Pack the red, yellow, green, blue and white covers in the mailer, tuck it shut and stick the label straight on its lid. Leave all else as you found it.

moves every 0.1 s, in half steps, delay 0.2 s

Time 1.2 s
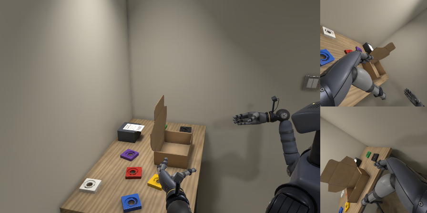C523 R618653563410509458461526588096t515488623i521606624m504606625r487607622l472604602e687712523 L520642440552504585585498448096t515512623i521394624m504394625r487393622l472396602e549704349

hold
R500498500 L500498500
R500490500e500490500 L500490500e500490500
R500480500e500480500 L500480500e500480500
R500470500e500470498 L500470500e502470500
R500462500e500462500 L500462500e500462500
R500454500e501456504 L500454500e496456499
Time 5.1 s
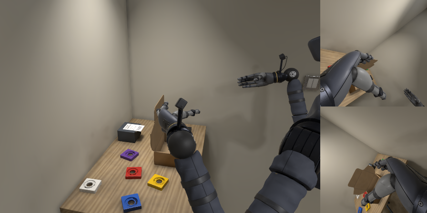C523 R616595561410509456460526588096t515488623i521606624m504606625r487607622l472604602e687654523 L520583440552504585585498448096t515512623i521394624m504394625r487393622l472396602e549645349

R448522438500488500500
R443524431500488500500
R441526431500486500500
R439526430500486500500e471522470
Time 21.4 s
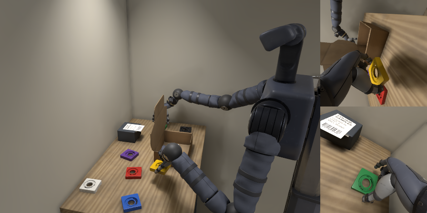C523 R502682616494599485406500534061t515495624i515599625m506543574r490541566l478539560e598634580 L505671489447581525459502409046t515495625i516412626m506456563r490459557l478459552e565669410

L532466603500490500500e463494571
L534478606498492500500e446482553
L534486606498492498500e438474550
L532494605498492498500e441468555
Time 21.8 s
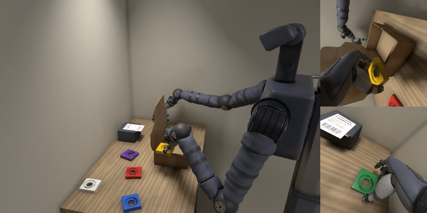C523 R502682616494599485406500534061t515495624i515598625m506543574r490541566l478539560e598634580 L511662511445581521467502406046t516495625i515412626m506455562r490457556l478458551e557668426

L532502607498492500500e447466560
L530510603498492500500e451464560
L529520597500492498500e455462557
L523526577500494498500e464466544
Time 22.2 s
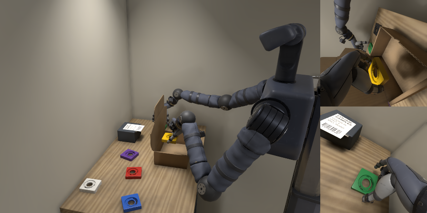C523 R502682616494599485406500534061t515495624i515598625m506543574r490541566l478539560e598634580 L518661534445582516473500404046t516495625i514412626m506455562r490457556l478458551e545660439

L515526551e481478529
L508518526e497492516
L504508509e503500505
Lt500479499l500500499e502502500
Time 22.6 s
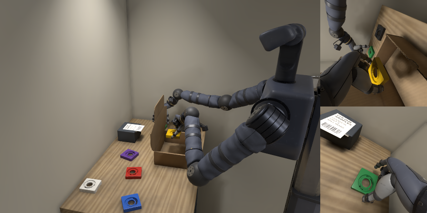C523 R502682616494599485406500534061t515495624i515599625m506543574r490541566l478539560e598634580 L522666548445582513477499403046t516495625i514412626m506455562r490457556l478458551e540655446

hold
hold
R500508498 L498512498500498500500
R499516496 L500528498
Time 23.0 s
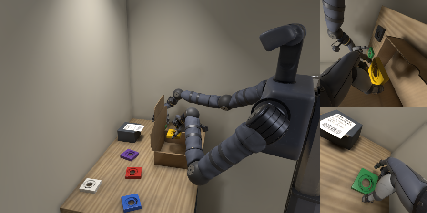C523 R502682616494599485406500534061t515495624i515599625m506543574r490541566l478539560e598634580 L522667549445582513476500403046t515495625i515412626m506455562r490457556l478458551e541655446

R499526494500498500500 L500548500
R499530494 L498560500
R499528494 L498562498
R499520496 L502556500
